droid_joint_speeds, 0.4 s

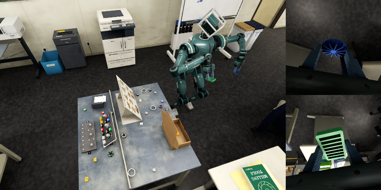R joints 74 54 -49 132 74 -103 58, 420 -199 1083, 50 9 -86, -17 99 0, 50. L joints 55 91 -63 136 78 -78 46, 326 341 926, 17 0 -99, 0 100 0, 53. Torso joints 387. Base. Camera 1116 -1232 2009, -61 30 -73, 43 90 1

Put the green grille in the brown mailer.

[0.00, 0.00, 0.00, 0.01, 0.00, 0.00, 0.00, 0.60, 0.00, 0.00, 0.00, 0.01, 0.00, 0.00, 0.00, 0.56, 0.000, 0.082, 0.050, -0.206]
